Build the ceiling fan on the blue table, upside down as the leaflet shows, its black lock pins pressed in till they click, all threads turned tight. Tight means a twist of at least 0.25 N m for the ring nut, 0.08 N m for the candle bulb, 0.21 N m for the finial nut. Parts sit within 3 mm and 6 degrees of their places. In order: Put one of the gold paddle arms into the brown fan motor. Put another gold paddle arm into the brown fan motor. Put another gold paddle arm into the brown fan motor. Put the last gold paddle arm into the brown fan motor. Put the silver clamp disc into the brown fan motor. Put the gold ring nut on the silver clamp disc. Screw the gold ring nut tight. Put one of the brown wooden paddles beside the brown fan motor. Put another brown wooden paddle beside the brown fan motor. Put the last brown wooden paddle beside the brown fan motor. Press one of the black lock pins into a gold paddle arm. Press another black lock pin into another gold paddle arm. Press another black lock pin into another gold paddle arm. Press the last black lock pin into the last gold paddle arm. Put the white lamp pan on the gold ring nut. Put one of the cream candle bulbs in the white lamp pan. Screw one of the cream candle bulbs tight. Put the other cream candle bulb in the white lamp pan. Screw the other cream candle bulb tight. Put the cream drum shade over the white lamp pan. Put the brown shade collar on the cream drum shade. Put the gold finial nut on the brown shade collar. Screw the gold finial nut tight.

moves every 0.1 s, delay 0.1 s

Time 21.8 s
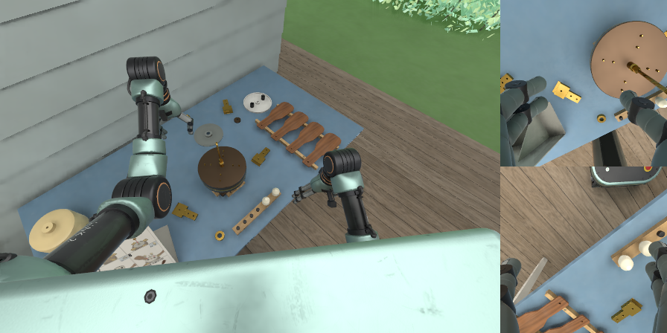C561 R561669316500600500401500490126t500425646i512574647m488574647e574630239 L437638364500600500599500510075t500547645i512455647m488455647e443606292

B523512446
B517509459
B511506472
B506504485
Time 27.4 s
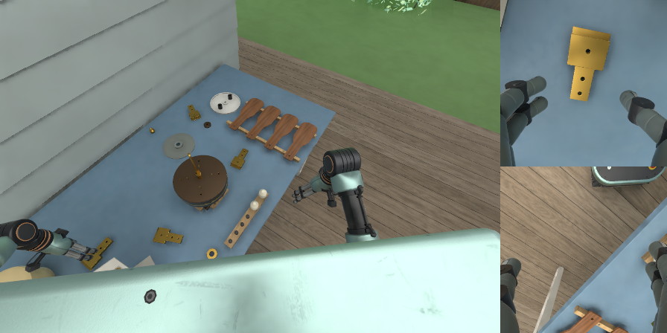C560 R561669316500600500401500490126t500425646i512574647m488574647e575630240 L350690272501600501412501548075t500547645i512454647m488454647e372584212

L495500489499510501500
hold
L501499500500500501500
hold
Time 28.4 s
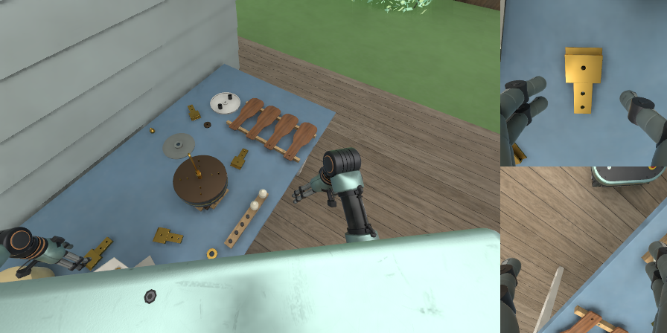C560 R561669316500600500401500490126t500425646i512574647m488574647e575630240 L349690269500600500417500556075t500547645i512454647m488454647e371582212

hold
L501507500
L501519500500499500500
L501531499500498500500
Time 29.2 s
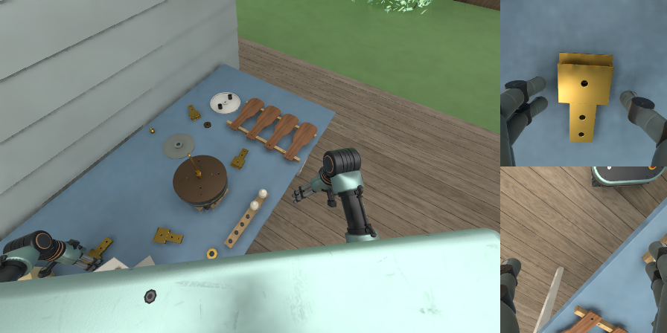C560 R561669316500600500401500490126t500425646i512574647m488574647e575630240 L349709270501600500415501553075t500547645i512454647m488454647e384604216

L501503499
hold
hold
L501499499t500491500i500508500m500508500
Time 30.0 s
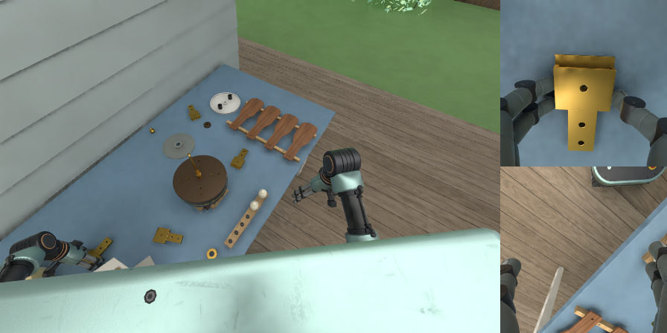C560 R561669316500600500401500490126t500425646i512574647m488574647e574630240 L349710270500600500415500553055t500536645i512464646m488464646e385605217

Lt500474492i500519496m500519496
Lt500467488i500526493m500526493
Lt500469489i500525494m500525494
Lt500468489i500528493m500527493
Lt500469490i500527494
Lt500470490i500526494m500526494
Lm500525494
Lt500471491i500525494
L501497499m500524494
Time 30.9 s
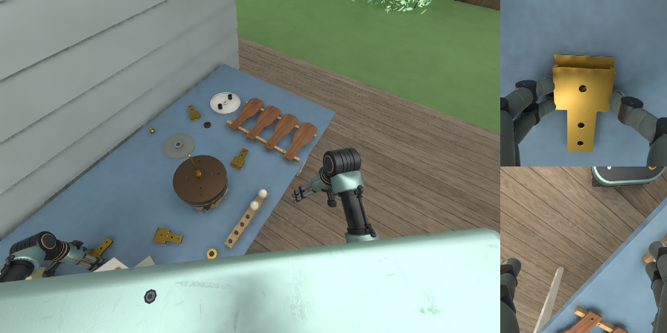C560 R561669316500600500401500490126t500425646i512574647m488574647e574630240 L349710270500600500415500553052t500534644i512465646m488465646e385605217

L501495499i500524494
L500489499
L500479500
L502471500
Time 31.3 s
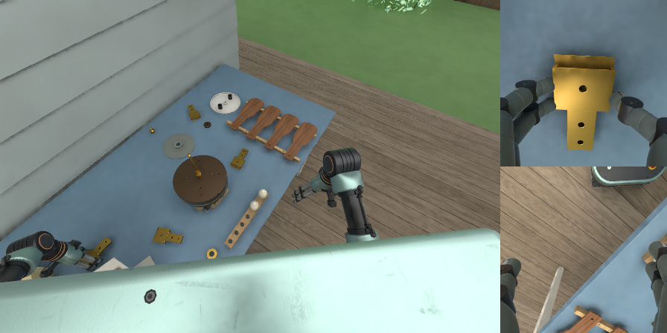C560 R561669316500600500401500490126t500425646i512574647m488574647e575630240 L349705270500600500415500553052t500534645i512465646m488465646e382601214

L504466501499501500500
L511464504496503500500
L521464510492506500500
L534465516491507499500
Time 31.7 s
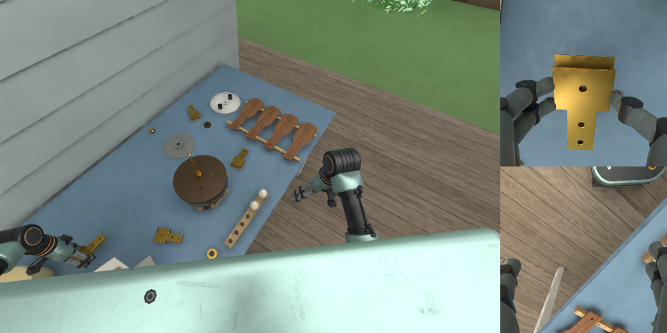C560 R561669316500600500401500490126t500425646i512574647m488574647e575630241 L353691272499600494418503557052t500534645i512465646m488465646e374589213

L544470520494507498500
L549475522497505498500
L551477522500504498500
L552476522502503498500t500472492m500523495
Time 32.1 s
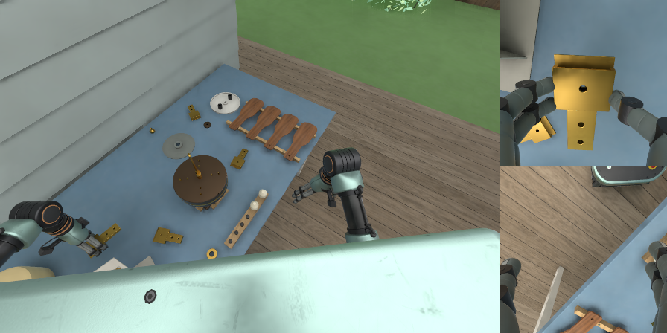C561 R561669316500600500401500490126t500425646i512574647m488574647e574630240 L373680281501599488423508563052t500534645i512465646m488465646e376592214

L551474520503502498500
L550472518504502498500
L551469515504502498500
L551469511505501497500
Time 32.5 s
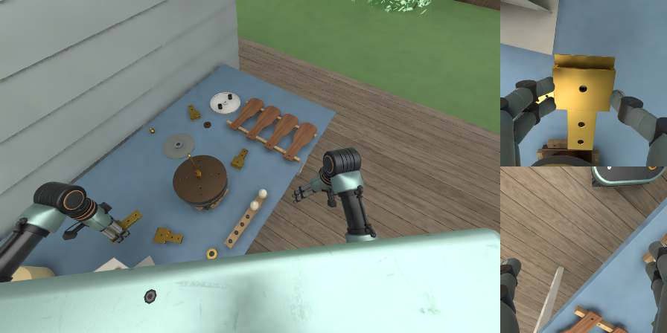C560 R561669316500600500401500490126t500425646i512574647m488574647e574630240 L395668289503600493425506566052t500534645i512465646m488465646e381600215

L552468508506501496500i500523495
L549469505505500496500t500473492
L545470503505500495500
L538473501505500495500m500522495
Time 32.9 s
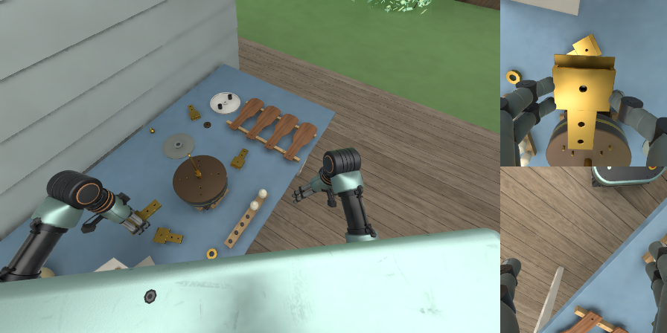C560 R561669316500600500401500490126t500425646i512574647m488574647e574630240 L417655293508600502426505567052t500534645i512465646m488465646e389609217

L528480500505500496500
L517488499
L508494499
hold
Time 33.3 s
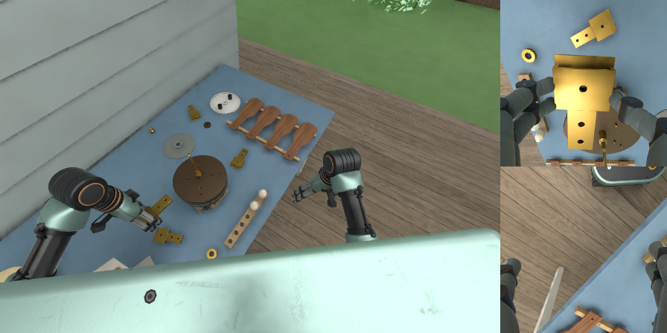C560 R561669316500600500401500490126t500425646i512574647m488574647e574630240 L425649293512599506426505567052t500534645i512465646m488465646e394613217

hold
hold
hold
hold
B502495501
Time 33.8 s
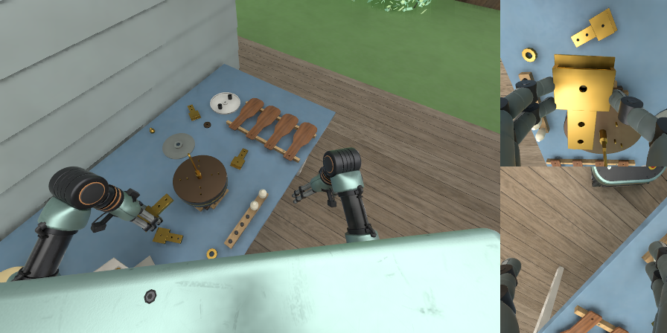C560 R561669316500600500401500490126t500425646i512574647m488574647e574630240 L425649293512599506426505567052t500534645i512465646m488465646e394613217

B505486504
B508476507
R504501501 B512466509
B515457510
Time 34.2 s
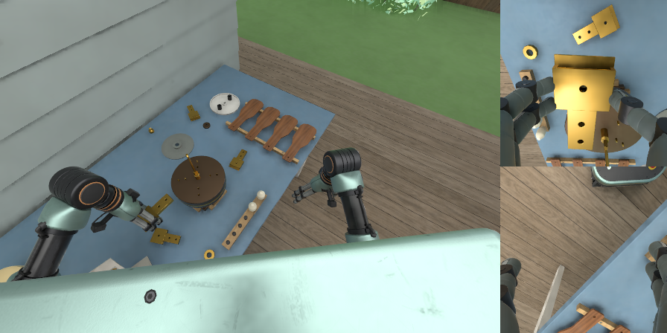C560 R562669317501600500401501490126t500425646i512574647m488574647e579630242 L426649293512599506426505567052t500534645i512465646m488465646e399614219

B518450512
B519446514
B521441516
B522438517
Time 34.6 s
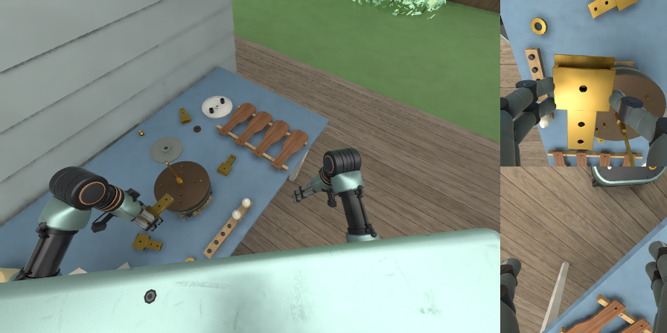C560 R561669316500600500401500490126t500425646i512574647m488574647e577630242 L425649293512599506426505567052t500534645i512465646m488465646e397613218

B523436517
B523437516
B522440516
B520443515
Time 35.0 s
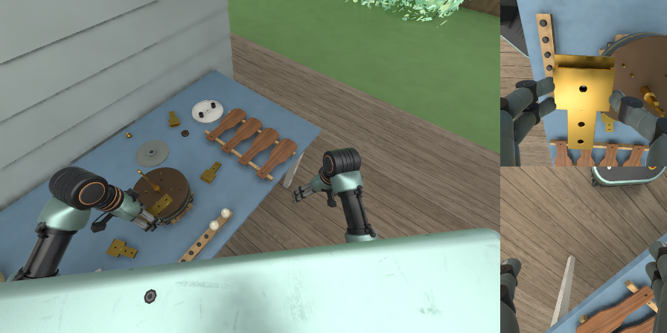C561 R560669316500600500401500490126t500425646i512574647m488574647e576630242 L424649293512599506426505567052t500534645i512465646m488465646e396613218

B518448514
B516455512
B514462510
B510472507
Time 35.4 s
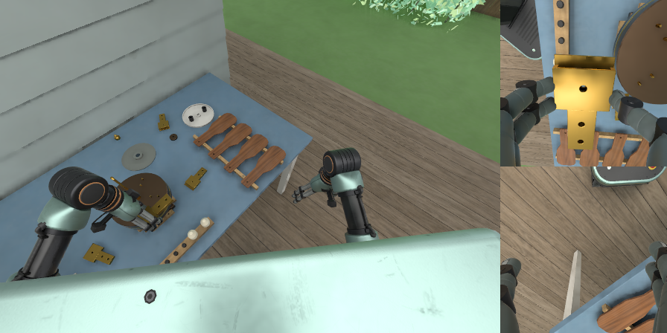C561 R560669316500600500401500490126t500425646i512574647m488574647e575630241 L424649293512599506426505567052t500534645i512465646m488465646e395613217

B506481505
B503491502
L496500497501500499500
hold
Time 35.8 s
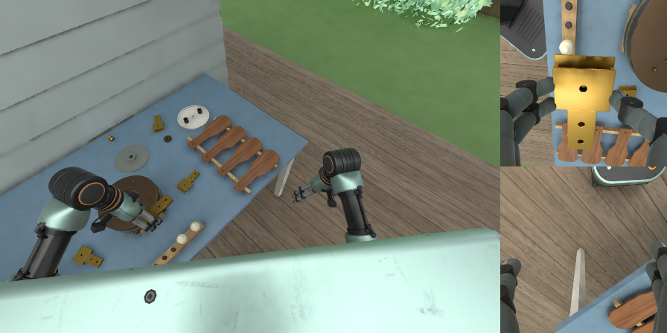C561 R560669316500600500401500490126t500425646i512574647m488574647e573630239 L424649293512599506426505567052t500534645i512465646m488465646e392612216

L499499499
hold
hold
hold
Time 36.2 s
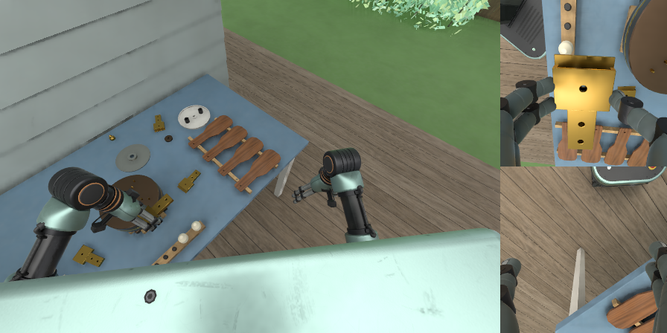C560 R561669316500600500401500490126t500425646i512574647m488574647e574630240 L425649293512599506426505567052t500534645i512465646m488465646e394613217

hold
hold
L490505497499495501500
L479512495497489502500
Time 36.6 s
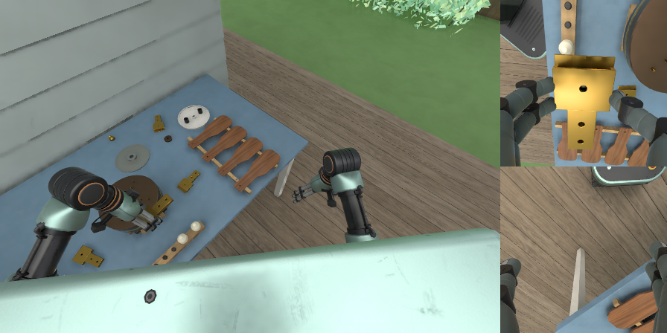C560 R561669316500600500401500490126t500425646i512574647m488574647e574630240 L424649293512599506425505566052t500534645i512465646m488465646e392611216

L468520494496484503500
L460525494496480503500
L454528494496476503500
L451528495497473504500
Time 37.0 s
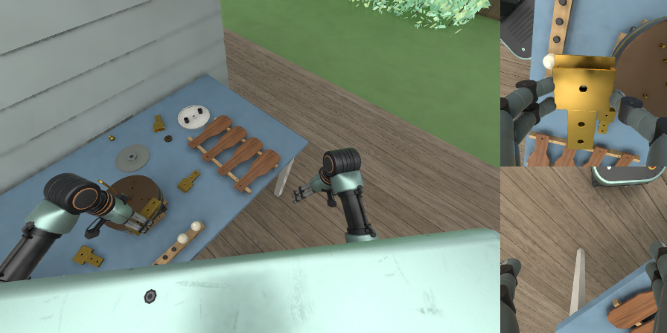C560 R561669316500600500401500490126t500425646i512574647m488574647e574630240 L409659291507600502410505544052t500534645i512465646m488465646e379597214

L454525495499474503500
L457522495500476502500
L467516496501481502500
L477510497501486501500
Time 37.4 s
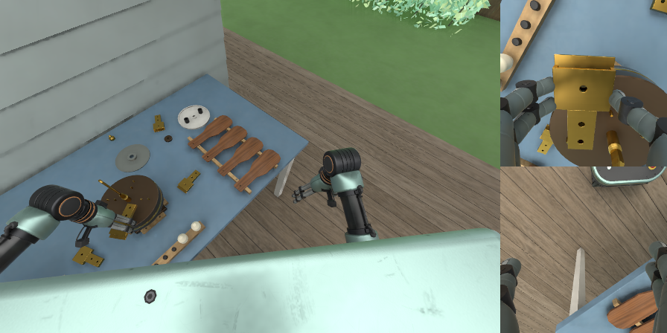C560 R561669316500600500401500490126t500425646i512574647m488574647e574630240 L389670289502600502400502508052t500534645i512465646m488465646e373588213

L489504498501493501500
hold
hold
hold
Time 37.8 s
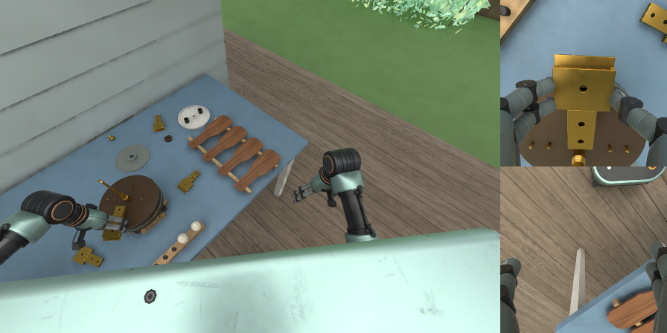C560 R561669316500600500401500490126t500425646i512574647m488574647e574630240 L384672289501600503400501498052t500534645i512465646m488465646e373586213

L501499498
L501501498500500500500
L502503499
L502504499
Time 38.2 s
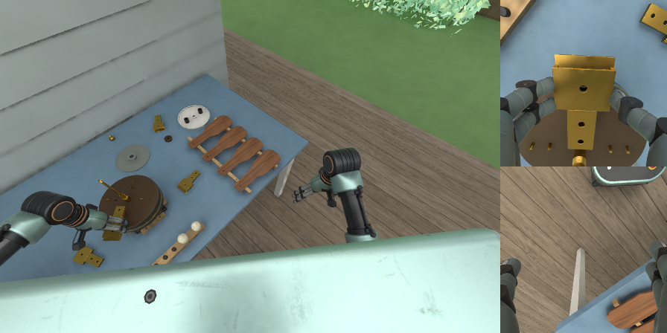C560 R561669316500600500401500490126t500425646i512574647m488574647e574630240 L385673288501600503400501498052t500534645i512465646m488465646e373588213

L502504499
L501504500
L501504500
L501504499
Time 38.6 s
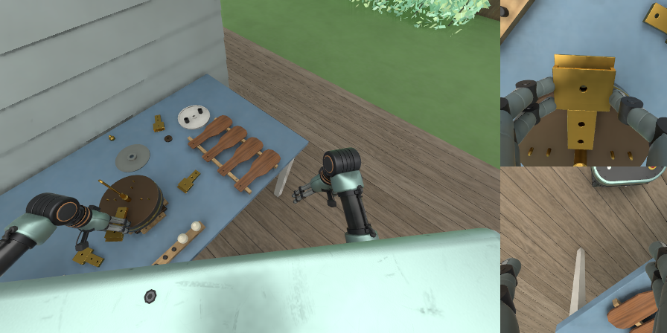C560 R561669316500600500401500490126t500425646i512574647m488574647e574630240 L385676289501600503400501498052t500534645i512465646m488465646e376592212

L501504498
L501504499
L501504499
L501502499
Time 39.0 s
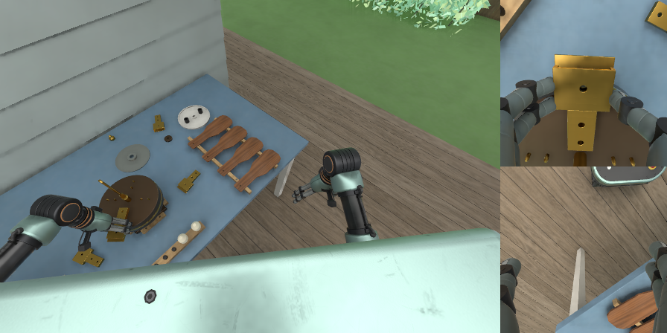C560 R561669316500600500401500490126t500425646i512574647m488574647e574630240 L385678289501600503400501498052t500534645i512465646m488465646e378595212

L501500499
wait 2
L501499499t500484497i500514498m500514498
Lt500497500i500502500m500502500
Lt500501500i500499500m500499500
Lt500502500i500498500m500498500
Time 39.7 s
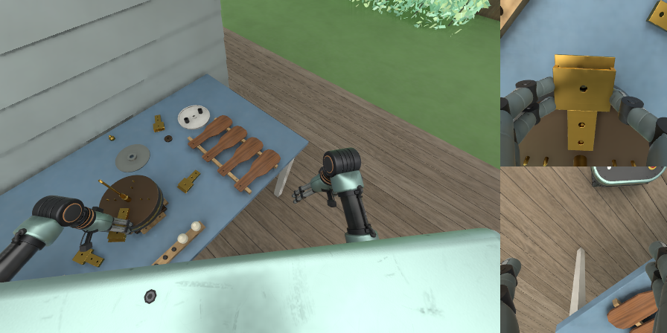C560 R561669316500600500401500490126t500425646i512574647m488574647e574630240 L385679289501600503400501498054t500535645i512464647m488464647e378595212

Lt500503500i500497500m500497500
Lt500506500i500494500m500494500
Lt500510500i500491500m500491500
Li500493500m500493500
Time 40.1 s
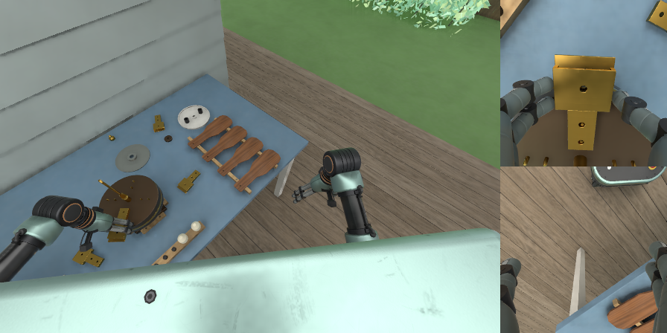C560 R561669316500600500401500490126t500425646i512574647m488574647e574630240 L385679289501600503400501498064t500540645i512460647m488460647e379595212

hold
hold
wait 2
L501498499
L501497499
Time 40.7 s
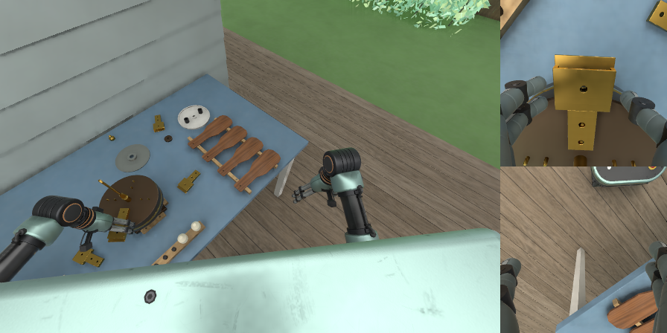C560 R561669316500600500401500490126t500425646i512574647m488574647e574630240 L385679289501600503400501498076t500547645i512454647m488454647e378595212

L500493499
L500485499
L497476501499502501500
L488467506498510504500
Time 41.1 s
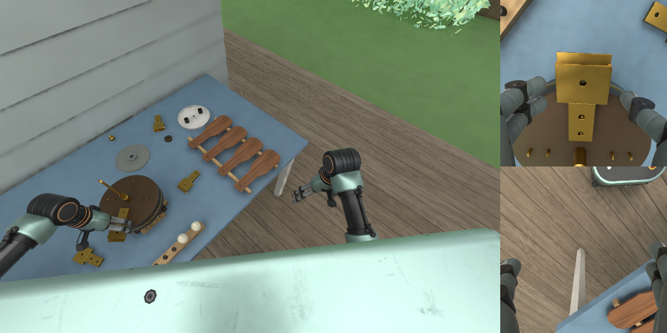C560 R561669316500600500401500490126t500425646i512574647m488574647e574630240 L384673289500600502400500500076t500547645i512454647m488454647e373588213

L477463515497516507500
L465469525498518510500
L456478532501516512500
L454487535504509511500
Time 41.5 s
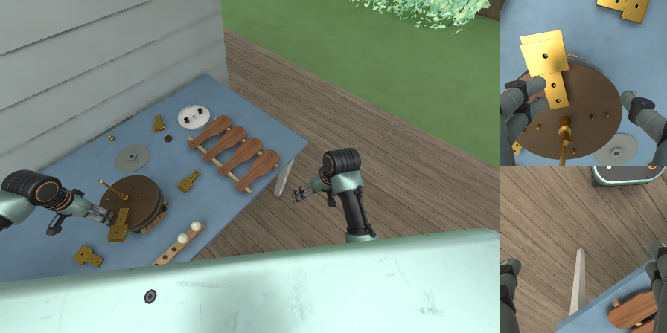C561 R561669316500600500401500490126t500425646i512574647m488574647e574630240 L369660299487599502404487524076t500547645i512454646m488454647e370584221

L457493539508504510500
L465496546510504509500
L480498552511505507500
L500499556510507504500
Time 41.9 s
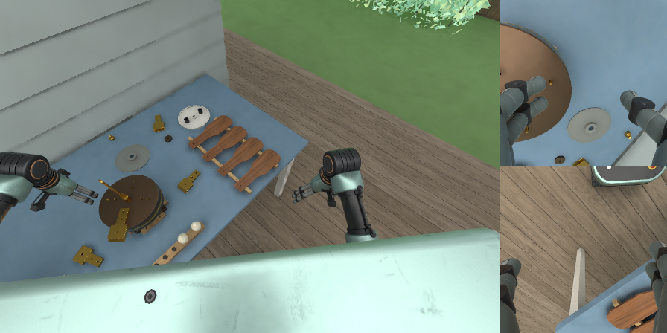C560 R561669316500600500401500490126t500425646i512574647m488574647e575630240 L354658320477596516408473528076t500547645i512454646m488454647e378599232

L517499556508508502500
L532500552506509499500
L542503546504509497500
L549506540502509496500
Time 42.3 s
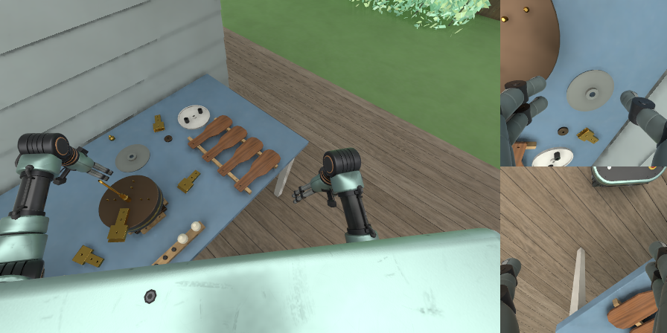C561 R561669316500600500401500490126t500425646i512574647m488574647e574630240 L365659342481595527412472538076t500547645i512454646m488454647e393611249

L553510533500509495500
L555516524498508495500
L555521516496506494500
L556525508493505494500
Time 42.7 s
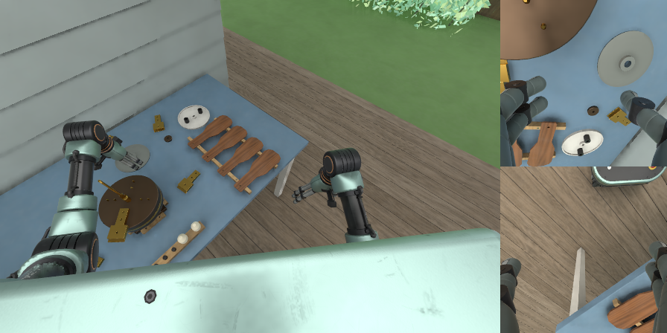C561 R561669316500600500401500490126t500425646i512574647m488574647e574630240 L388666354492597525415480549076t500547645i512454646m488454647e409617261

L555529501491504495500
L554531496491503495500
L551531491491502496500
L548531489490502498500
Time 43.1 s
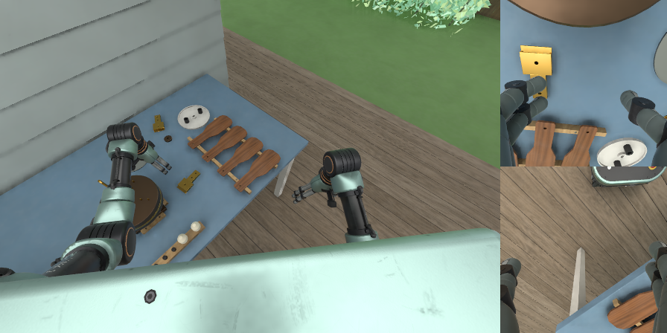C561 R561669316500600500401500490126t500425646i512574647m488574647e574630239 L412680353500599512416494555076t500547645i512454646m488454647e425620267

L542528488491502500500
L533521491493502500500
L521513493495501500500
L510505496
